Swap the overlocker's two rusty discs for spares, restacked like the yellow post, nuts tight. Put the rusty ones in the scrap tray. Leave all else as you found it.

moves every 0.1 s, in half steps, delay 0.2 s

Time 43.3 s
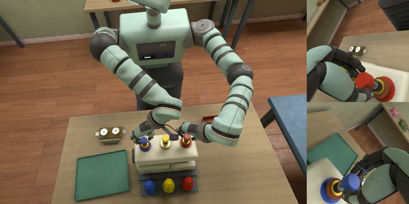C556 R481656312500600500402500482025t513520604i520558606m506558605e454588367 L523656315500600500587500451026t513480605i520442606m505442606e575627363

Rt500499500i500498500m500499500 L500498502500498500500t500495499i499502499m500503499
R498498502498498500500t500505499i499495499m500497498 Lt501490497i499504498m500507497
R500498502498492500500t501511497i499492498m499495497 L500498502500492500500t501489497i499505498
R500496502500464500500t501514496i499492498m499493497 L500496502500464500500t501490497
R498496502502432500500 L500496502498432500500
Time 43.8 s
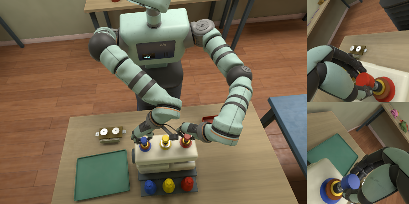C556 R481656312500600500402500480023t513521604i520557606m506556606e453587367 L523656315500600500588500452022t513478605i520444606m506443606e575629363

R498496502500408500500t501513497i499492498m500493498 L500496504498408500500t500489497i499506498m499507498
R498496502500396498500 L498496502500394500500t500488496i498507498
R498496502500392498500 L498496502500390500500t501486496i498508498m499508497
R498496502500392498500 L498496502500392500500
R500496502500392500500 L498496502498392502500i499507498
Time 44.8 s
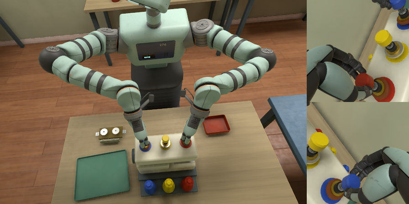C556 R480656312499600500534500406020t512523604i520556605m505555605e406599366 L522656315500600501534500594020t512478604i520446605m505445605e595618374

R498496502500390498500 L498494504500390498500e402428478
R500494504500390498500 L498492504500392498500
R500494504500388500500 L498492504500390498500
R500492504500390500500 L498492504500392498500e374450500
R500490504500402500500e592542462 L498492506502402498500e372454510
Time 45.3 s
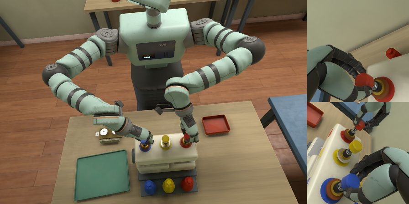C556 R480656312500600500598500481020t513523604i520556605m505555605e402616362 L522656315499600500436499577020t512477604i520445605m505444605e573599369

R498490506498418500500e594540468 L496490506502416498500e372466522
R498492506498450500500e564520484 L496488504498450500500e414482516
hold
L496490506500498500500
hold
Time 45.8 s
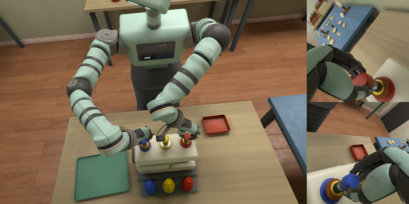C556 R480656312501600500581499559020t513524604i520557606m505556606e421626354 L522656314500600500400500507020t512477604i520445605m505443605e543588372

Lm500509497
Rt501509497i499493498m500494497 Lt501490498i499506499m500507498
R498496506t500503499i500498499m500498499 L496494504500502500500t500497499i500502499m500502499
R498498506t500499500i500501500m500501500 L496496504t500501500i500499500m500499500
R498498504500502502500t500499500i500502500m500502500e512512498 L498498504500502500500t500501500m500499500
R498498504t501499500i500502500m500502500e512516498 L498498504500504500500t500502500i500499500m500499500
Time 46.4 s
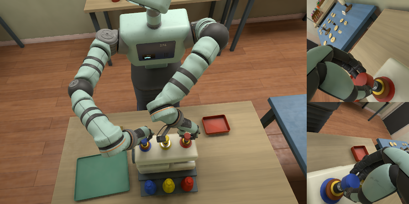C556 R480656312501600500581500559021t512522604i520557605m505556605e422626354 L522656314500600500400500506021t512477604i520444605m505442606e542588372

R498498504500508500500t501498500i500503500m500502500 L498496504500508500500t500503500i500498500m500498500
R500498504500518500500t501495500i500505500m500506500 L498496504500516500500t500505500i500496500m500496500
R500498504500540502500i500503500 L500498502500540500500i499496500m500496499
R500498504500568502500m500503500 L502498502500568500500
R500496504498590500500 L504496504500590502500i500499500m500500499
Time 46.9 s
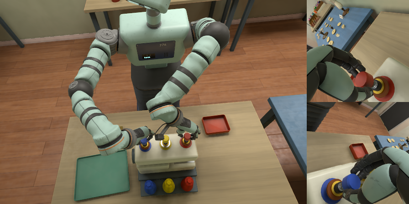C556 R480656312500600500587500550029t513519604i520562606m505561606e418629355 L522656315500600500402500517030t512481604i520439606m505439606e546586372

R502496504498602500500 L502496504500602502500m500501500
R504496504500608498500 L502496502500608500500
R502498502500610498500 L504496502500608500500
R502498502498608498500 L504498502500608502500
R504496502498608500500 L504498500502610502500
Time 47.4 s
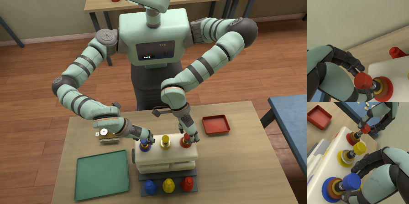C556 R480656312499600500592501461033t513517604i520562606m505563606e400626362 L521656315501600500454500589033t512483604i520437606m505438605e575590374

R502496502500608500500 L506498500502610502500
R502496502500610498500 L506498502500608502500
R502494502498610500500 L504498502500608502500
R502494502498610500500 L502498500500608502500
R500496502500610500500 L500500500502608502500
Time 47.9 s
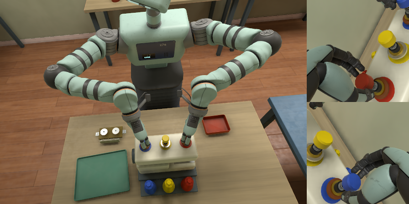C556 R480656313500600501514501401033t513517604i520562606m505563606e408610361 L522656315501600500554499584033t512483604i520438606m505438605e596607377

R500496502500610502500e612432498 L500500500502608502500
R500496502500610502500 L500498500500610502500
R500496504502608502500e628446516 L498496502500608502500
R498496504502596502500e628452526 L498496504500598500500e410540454
R498492504500580502500e618466532 L498496504498580500500e412540462
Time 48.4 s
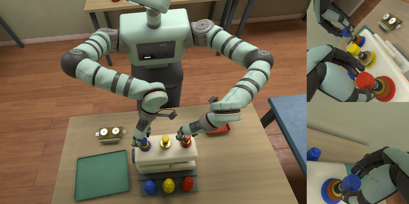C556 R481657312500600500421500438033t513517604i520562606m505563606e438593362 L523656314500600500600500497033t512483604i520438606m505438605e586621368

R500490504498546500500e574486522 L498500504500546498500
hold
R498496502500502500500
R498498502
hold
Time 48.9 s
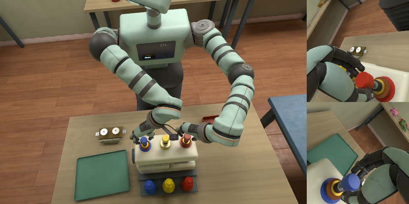C556 R481656312500600500402500482033t513517604i520562606m505563606e454588367 L523656315499600500587501450033t512483604i520438606m505438605e575626363

hold
hold
R498496502500498500500t500505500i500494500m501494500 Lt500495500i500506500m500505500e490510498
hold
R498498504t500505500i500494500m500494500 Lt500495500i500506500m500505500
